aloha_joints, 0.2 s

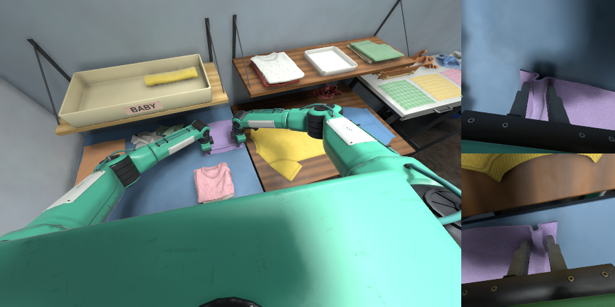R joints 63 22 -101 64 77 -58 -49, 631 -150 16, -1 5 -100, -100 -10 1, 26. L joints 50 11 -80 61 56 -70 -33, 615 32 16, 1 -6 -100, 99 10 1, 26. Torso joints 792. Base. Camera 121 -13 806, 49 -9 -87, -18 -98 0
[0.881, 0.197, -1.391, 1.069, 0.976, -1.225, -0.575, 0.24, 1.092, 0.389, -1.768, 1.110, 1.352, -1.020, -0.854, 0.24, 0.792, 0.000, 0.000, 0.000]

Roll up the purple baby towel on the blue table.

[0.878, 0.195, -1.393, 1.066, 0.975, -1.223, -0.576, 0.19, 1.087, 0.392, -1.769, 1.114, 1.348, -1.013, -0.850, 0.19, 0.792, 0.000, 0.000, 0.000]
